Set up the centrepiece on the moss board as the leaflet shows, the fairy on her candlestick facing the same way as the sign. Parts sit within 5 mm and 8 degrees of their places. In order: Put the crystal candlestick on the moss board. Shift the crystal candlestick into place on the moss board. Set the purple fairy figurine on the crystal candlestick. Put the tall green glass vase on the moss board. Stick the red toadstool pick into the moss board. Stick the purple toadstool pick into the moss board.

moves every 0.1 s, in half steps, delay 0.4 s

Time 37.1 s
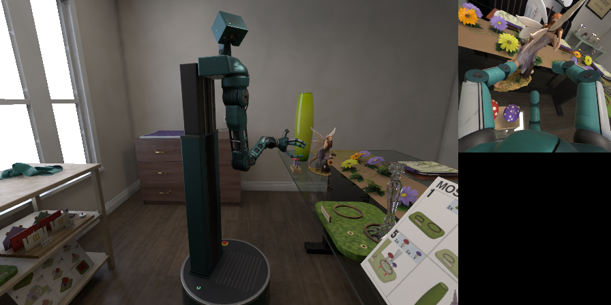C514 R613581573592521466463509407070t500452653i535520653m465520653e516586524

Rt500495500i493496499m507496499
Rt500495500i493496499m507496499
Ri493496499m507496499
Rt500496500i493496499m507496499
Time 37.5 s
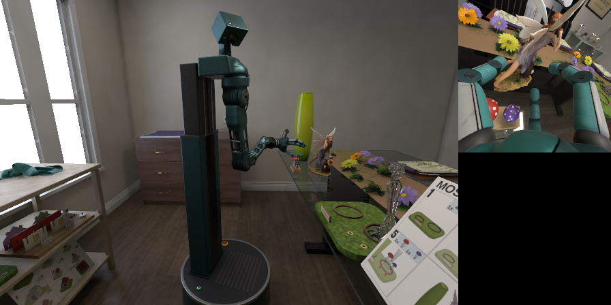C514 R613581573592521466463508407072t500438653i531518654m470517654e516586524

Rt500497501i494496499m506496499
Rt500497500
R499502496t500516501i513508500m486508500
R499502473504504501500t500525499i521512500m479512500
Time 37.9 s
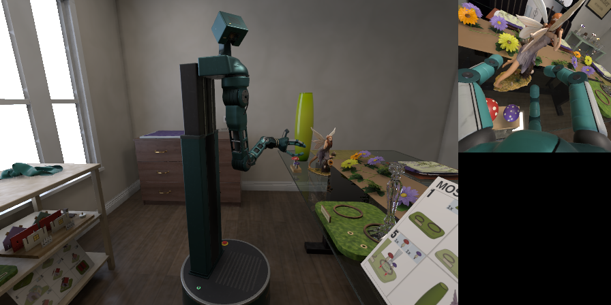C514 R613581573592521466463508407063t500433653i522513653m478513653e516586524

R499502448507506504500
R500500421510508507500
R500498404511512508500
R501494394514514508500
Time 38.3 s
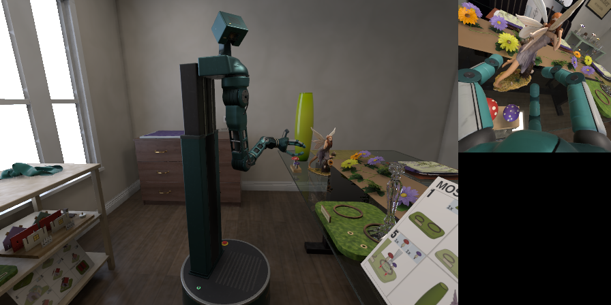C514 R613581571591522465462509408064t500444654i528516653m472516653e515586523

R503492390514514508500
R506490387516514510500
R506486387516516510500
R507484388516516510500
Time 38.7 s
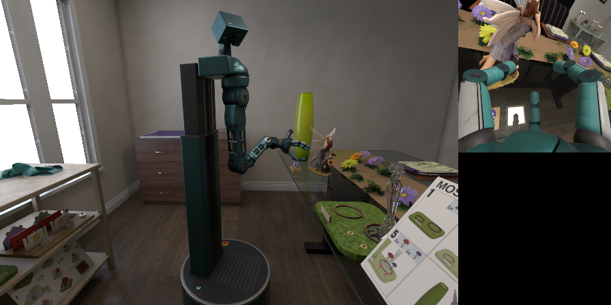C514 R613581552587530461455514412074t500455652i539522653m461522653e509587515

R508482387514514511500
R510480388514514511500
R508476390516516510500
R508476390516516510500
